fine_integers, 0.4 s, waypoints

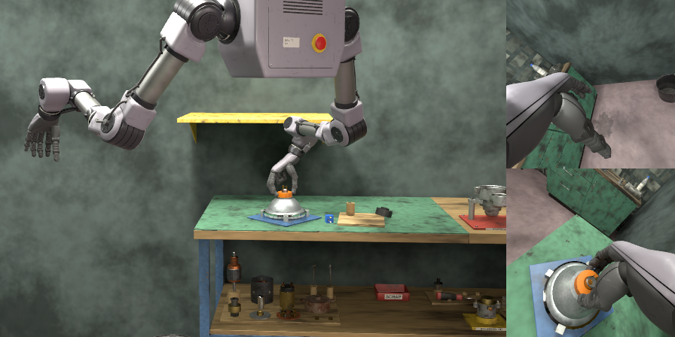R 456 -361 100, -14 -6 -99, 58 81 -13, 45, tips 15 16 124, 23 76 125, 5 77 125, -12 42 56, -28 40 51. L 592 425 273, 0 0 -100, -100 0 0, 96, tips 15 12 123, 26 -105 124, 5 -106 125, -16 -106 122, -40 -102 103. Base. Camera -1390 1046 530, 81 -56 -15, -57 -82 0
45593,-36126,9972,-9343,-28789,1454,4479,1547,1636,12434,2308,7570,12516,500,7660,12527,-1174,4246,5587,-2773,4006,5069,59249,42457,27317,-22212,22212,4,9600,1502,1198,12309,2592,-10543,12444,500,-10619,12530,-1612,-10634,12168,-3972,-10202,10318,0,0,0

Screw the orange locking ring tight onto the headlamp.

45780,-36111,9866,-19728,-24325,138,3015,1475,3435,12141,2305,6730,12419,500,6852,12324,-1174,4346,5586,-2731,3932,5119,59245,42476,27332,-22213,22212,6,9600,1500,1195,12309,2592,-10541,12444,500,-10617,12531,-1612,-10634,12168,-3972,-10201,10319,-5,13,1
